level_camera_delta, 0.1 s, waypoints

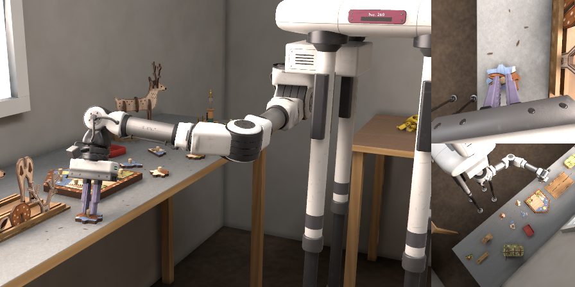R -307 509 1296, -8 93 -35, -98 0 22, 10. Base. Camera 1385, 0 25 97, 100 -1 0

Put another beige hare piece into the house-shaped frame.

R501474505500500500490 B500499500
